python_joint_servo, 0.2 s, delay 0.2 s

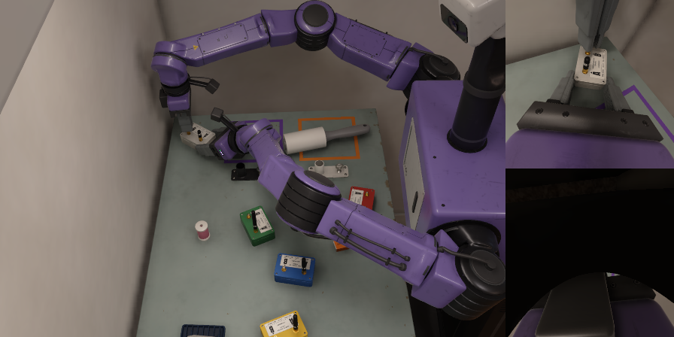R joints 109 27 62 54 83 104 161, 650 -255 860, 0 0 -100, 15 -99 0, 7. L joints 109 -16 56 72 -117 -40 -77, 592 -231 822, 71 -45 -55, -54 -84 0, 54. Torso joints 589. Base. Camera 319 694 1815, 12 -64 -76, -99 -8 -8
right.servo_j([1.910, 0.471, 1.085, 0.943, 1.440, 1.808, 2.809])
right.gripper.move(0.007)
left.servo_j([1.908, -0.271, 0.978, 1.253, -2.051, -0.704, -1.342])
left.gripper.move(0.054)
torso.move(0.589)
base.move(0.000, 0.000, 0.000)

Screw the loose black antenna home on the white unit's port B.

right.servo_j([1.909, 0.471, 1.086, 0.942, 1.440, 1.808, 2.818])
right.gripper.move(0.000)
left.servo_j([1.909, -0.271, 0.978, 1.255, -2.052, -0.705, -1.342])
left.gripper.move(0.044)
